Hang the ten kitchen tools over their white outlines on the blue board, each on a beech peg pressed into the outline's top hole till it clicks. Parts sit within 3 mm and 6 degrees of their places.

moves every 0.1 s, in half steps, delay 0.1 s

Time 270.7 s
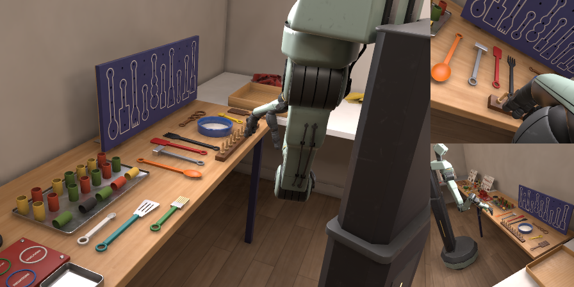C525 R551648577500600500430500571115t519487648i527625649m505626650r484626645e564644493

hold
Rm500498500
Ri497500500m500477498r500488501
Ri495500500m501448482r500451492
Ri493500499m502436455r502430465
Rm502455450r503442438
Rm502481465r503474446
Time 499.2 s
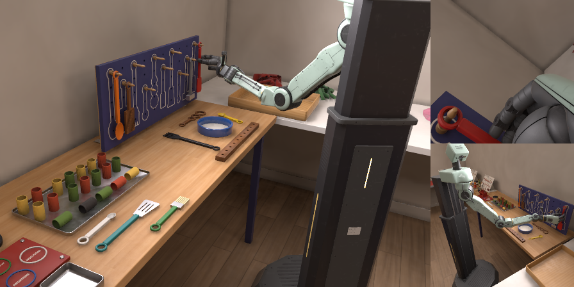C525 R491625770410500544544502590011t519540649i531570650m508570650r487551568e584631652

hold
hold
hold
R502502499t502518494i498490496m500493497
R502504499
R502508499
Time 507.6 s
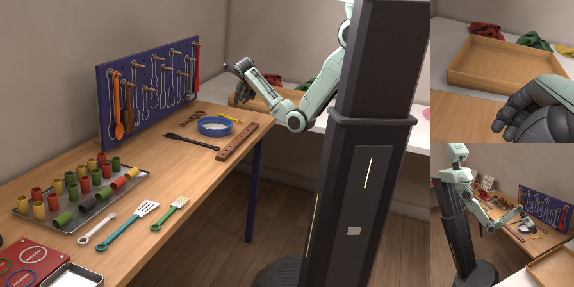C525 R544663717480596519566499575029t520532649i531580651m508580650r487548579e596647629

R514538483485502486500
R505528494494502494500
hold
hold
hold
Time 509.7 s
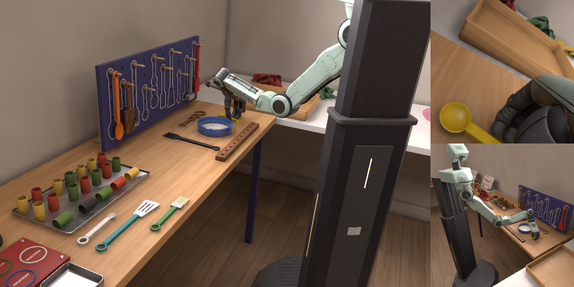C525 R534684723500600500567500575022t519535648i531576650m508577650r487548579e581636641

Rt500504500i500495500m500495500
hold
Ri500495500m500495500
Rt500503500i500495500m500495500
Rt500499500i500495500m500495500
Rt500502499i500499499m500499499
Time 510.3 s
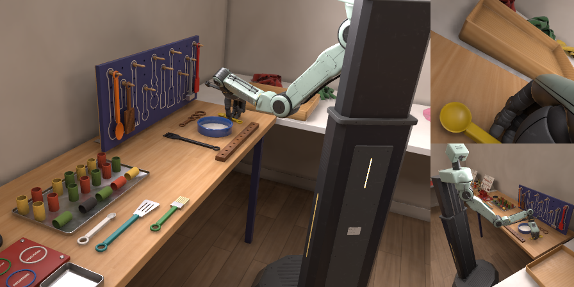C525 R534683723500600500567500575014t519538649i531570650m508570650r487548579e581636641

Rt501509497i499497498m500497498r500500498
Rt502517495i498495497m500495497r500500496
Rt502518495i498493498m499493497
Rr500500496
R502498499i499492498r500500497
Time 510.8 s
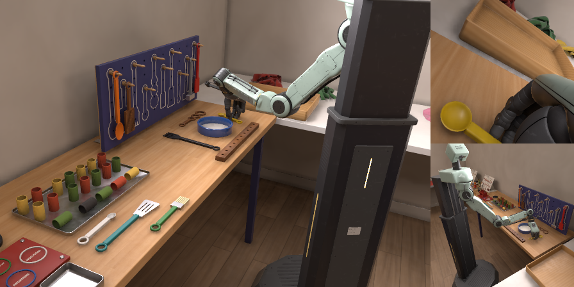C525 R534684723500600500567500575011t520540648i530570650m508570649r487549576e581636641

Rr500500497
R500498500t501515496r500501497
hold
Ri499492497r500501497
hold
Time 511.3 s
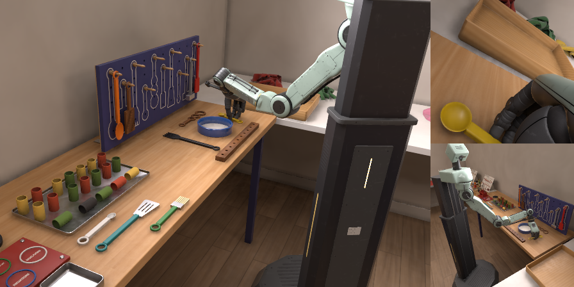C525 R534683723500600500567500575011t519540648i530570650m508570650r487550571e581636641

R501496502r500501497
R501482502
R499466498502498499500
R492454494507490496500
R482450489516482491500
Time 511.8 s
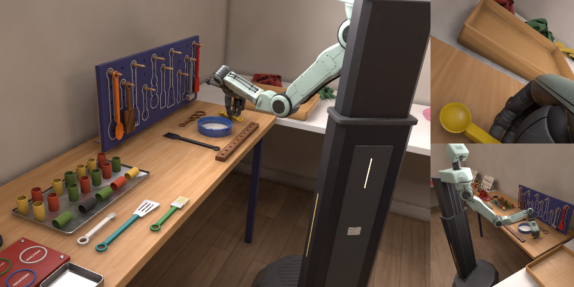C525 R534678723501600501565499576011t519540648i531570650m508570650r487551568e581636640

R469450480526472488500
R457454469533462484500
R450460461536458480500
R447468458537456478500
R446472456539454477500
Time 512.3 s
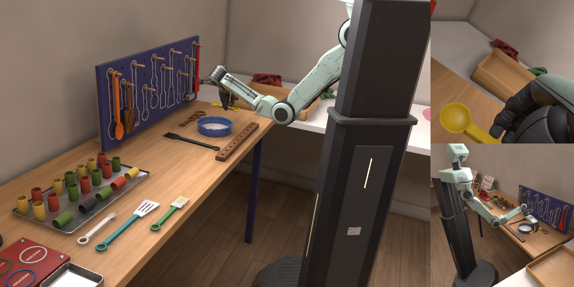C525 R523665717510595530536469588011t519540648i531570650m508570650r487551567e582642627

R448476453539454477500
R449478451539454477500
R449480451539454477500
R449482451539454477500
R452484452539454477500
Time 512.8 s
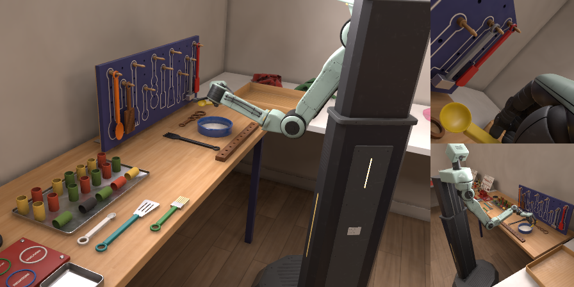C525 R509658706510575565489436576011t519540648i531570650m508570650r487551567e592649614

R453486452536454476500
R453486450536452476500
R453486450538452475500
R453486450538454475500
R453486450536454476500
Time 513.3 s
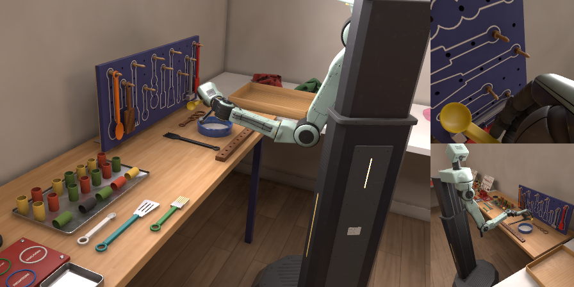C525 R495652693491547588446424536011t519540648i531570650m508570650r487551567e603654608

R453486450536454476500
R455486449536452474500
R455486449536452474500
R453488450536452476500
R451488450536452476500
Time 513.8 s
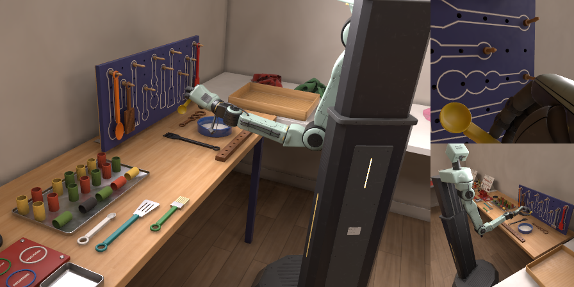C525 R481647680461522589424437483011t519540648i531570650m508570650r487551567e609655607

R453494452536454476500
R454494454537454478500
R455498456536452480500
R456502459538452480500
R456508466538454480500
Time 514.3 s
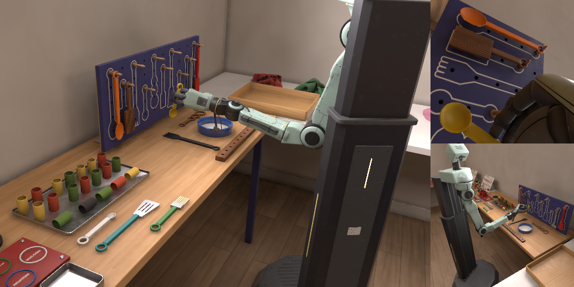C525 R467644666429505570432468434011t519540648i531570650m508570650r487551567e605654612

R456514474536456480500
R460516487531462484500
R463516501524470488500
R467512508512482492500
R474504512503492497500
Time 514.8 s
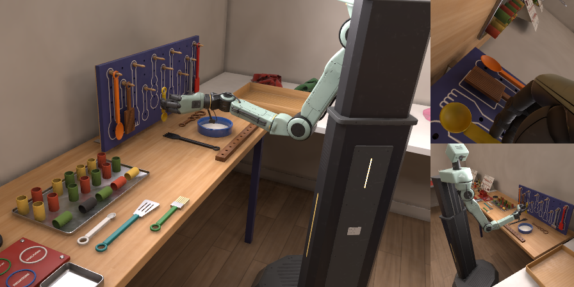C525 R455647661410499544456499410011t519540648i531570650m508570650r487551567e593648621

R485500507
hold
R500500500
hold
hold
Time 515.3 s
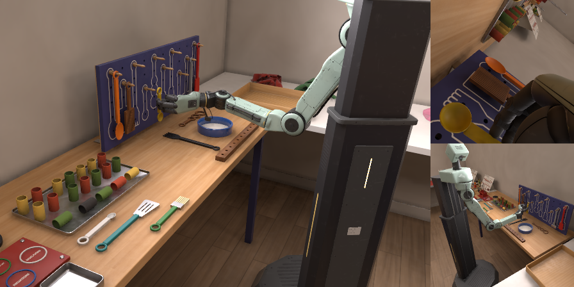C525 R452648662409500542458500409011t519540648i531570650m508570650r487551567e590647623

R494500502500498500500
R489500505
R482500510
R474500512
R470500511
R468500512
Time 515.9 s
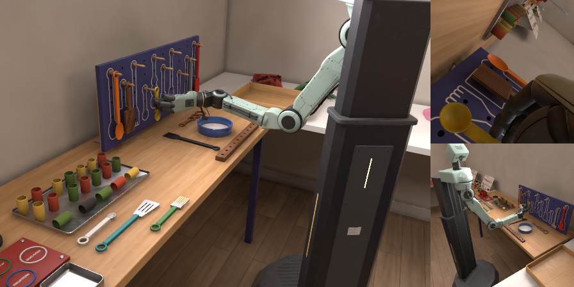C525 R447648664409500541459500409011t519540648i531570650m508570650r487551567e585644626

R474500512
R480500510
R489500505
hold
hold
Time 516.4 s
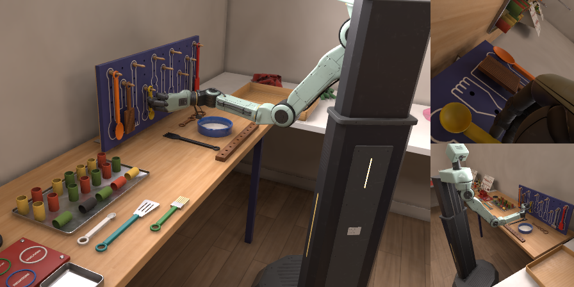C525 R441648667409500541459500409011t519540648i531570650m508570650r487551567e580641628

hold
R500502500
R500504500
R500508500
R500508500t501512496i499495498m500494497r500501500
R500506500t500504499i500498499m500498499
